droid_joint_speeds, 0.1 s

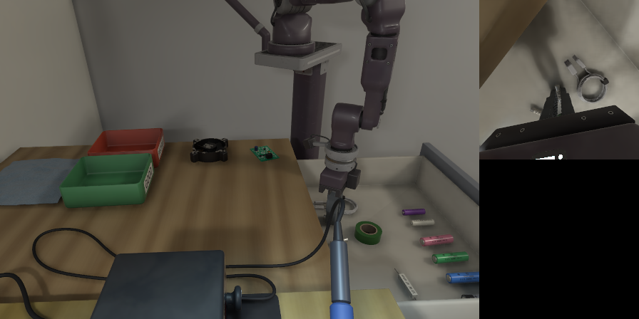R joints -54 80 3 103 44 -4 95, 313 245 653, 0 0 -100, -100 -9 0, 10. Camera 951 466 1163, -69 -54 -48, -60 80 -3

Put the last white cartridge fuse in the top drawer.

[0.00, 0.00, 0.00, 0.00, 0.00, 0.00, 0.00, 0.78]
